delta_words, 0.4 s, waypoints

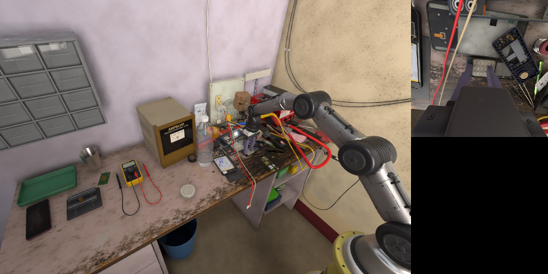R 222 644 723, 0 100 0, 82 0 57, 30. Camera 660, 0 61 79, 100 0 0

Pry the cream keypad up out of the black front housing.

R right 2 down 2 away 1 tipaway 0 open 1
